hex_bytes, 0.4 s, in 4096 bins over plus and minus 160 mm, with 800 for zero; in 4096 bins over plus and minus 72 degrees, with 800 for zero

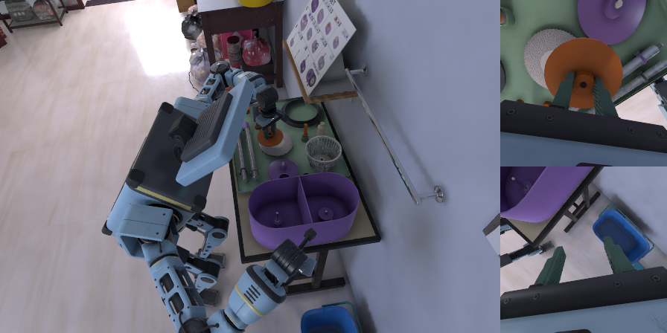R 74 992 420, 17 93 33, 89 0 -45, 60. L 10 1093 1074, 3 100 -2, -75 0 -66, 30. Base. Camera 1959, -6 77 63, 100 7 0

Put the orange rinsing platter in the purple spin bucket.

800800800800800800741C4692B6008078937CDFFF800800800
